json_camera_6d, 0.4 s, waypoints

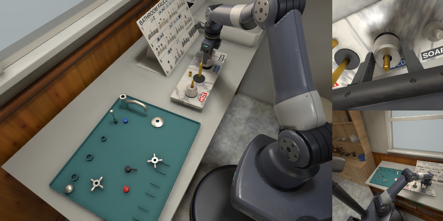R 203 -257 1007, 1 59 81, 50 -70 51, 50. Base. Camera 749, -2 -59 -81
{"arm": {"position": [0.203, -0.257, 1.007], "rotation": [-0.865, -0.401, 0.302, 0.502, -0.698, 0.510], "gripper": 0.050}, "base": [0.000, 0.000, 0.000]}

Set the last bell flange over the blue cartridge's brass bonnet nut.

{"arm": {"position": [0.203, -0.251, 1.015], "rotation": [-0.865, -0.396, 0.309, 0.502, -0.698, 0.511], "gripper": 0.040}, "base": [0.000, 0.000, 0.000]}
